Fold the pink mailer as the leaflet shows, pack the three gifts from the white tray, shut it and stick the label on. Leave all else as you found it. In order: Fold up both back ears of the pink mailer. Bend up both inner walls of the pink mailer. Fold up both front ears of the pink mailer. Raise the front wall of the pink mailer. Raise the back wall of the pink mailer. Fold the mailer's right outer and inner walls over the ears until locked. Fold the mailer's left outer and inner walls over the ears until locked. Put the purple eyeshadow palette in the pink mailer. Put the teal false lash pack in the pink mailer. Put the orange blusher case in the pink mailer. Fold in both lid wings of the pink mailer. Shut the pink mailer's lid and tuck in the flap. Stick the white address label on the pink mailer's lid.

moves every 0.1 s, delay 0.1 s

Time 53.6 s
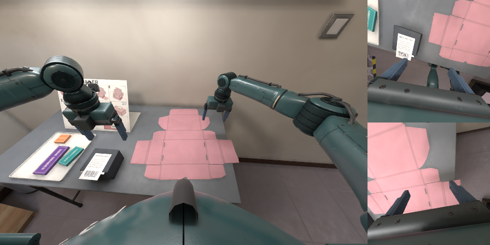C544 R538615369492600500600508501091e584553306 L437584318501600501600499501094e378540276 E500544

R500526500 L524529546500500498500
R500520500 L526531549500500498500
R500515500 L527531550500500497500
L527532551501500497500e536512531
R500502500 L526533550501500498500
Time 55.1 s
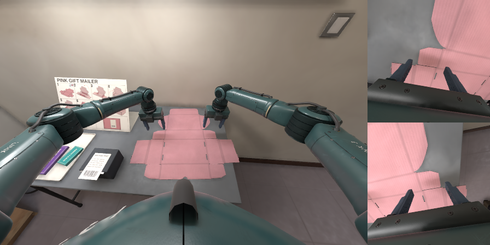C544 R538625369493600500600507501080e582558306 L460626368508600500600492501080e418559305 E500544

hold
hold
R501512498 L501514500
R502524496 L501529499500499499500e507511499
R502529496 L501531499
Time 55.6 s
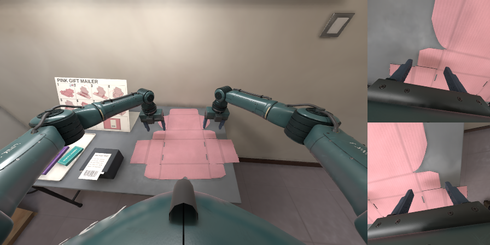C544 R539631368493600500600507501080e582560305 L460632368508600500600492502080e419561305 E500544

R501527497 L501524500
R501522498 L501517499
R501516499 L500511500
R500511500 L499506500
R500508501499500500500
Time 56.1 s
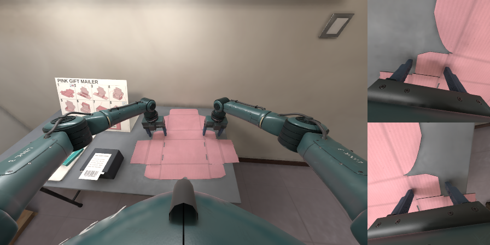C544 R539641367493600500600507501080e579566305 L461640368508600500600492502080e422565305 E500544

R499507501
hold
hold
R494504500500499502500 L504503500
R489502500e498497501 L507501501
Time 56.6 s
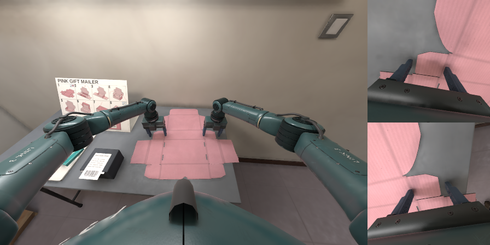C544 R539642367495600499600505501081e578566305 L461640368507600500600493502080e423565305 E500544

R487501500e497498501 L509501501
R489500500e498500499 L508500500
R494498499 L507498500
R497495499500500502495 L503495500500500499495
R497491500 L503490500
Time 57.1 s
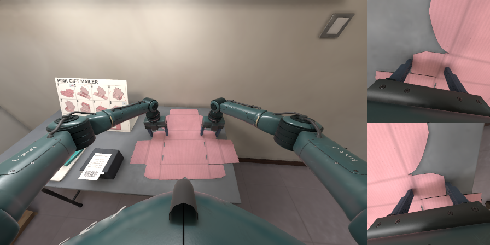C544 R536641366493600499600507501080e578565305 L463639368507600500600493502079e424565305 E500544

R497487500500499502486 L502487500500500498486
R496484500500499503500 L504484500500500497500
R492482500500499504487 L508482500500501495487
R490480500500499505500 L510481500500501495500
R485480500500499507487 L515481500500501493487
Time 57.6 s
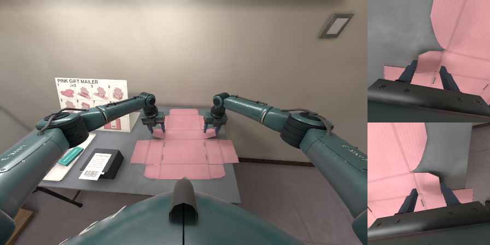C544 R536632367490600499600510502056e581561305 L463630368510599500599490502056e420561305 E500544

R482483500500500509500 L518483500500500491500
R478486499500500511489 L522486500500500490490
R476491499500499511500 L524491500500500489500
R474496499500499510495 L526496500500501489494
R473502499500500510500 L526502500500501490500e505504500
